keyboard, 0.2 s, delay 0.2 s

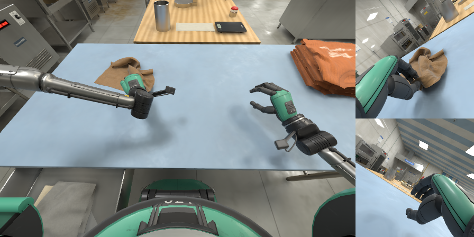R 301 356 317, -33 57 75, -17 -82 55, 33, tips 15 23 124, 21 71 126, 4 71 126, -13 72 122, -28 74 109. L -171 381 385, -23 86 46, 38 51 -77, 0, tips 16 -43 122, 20 -57 125, 4 -57 124, -13 -53 122, -27 -55 109. Base. Head 0 48. Camera 1228, 0 85 52, 100 0 0

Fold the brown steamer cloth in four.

-
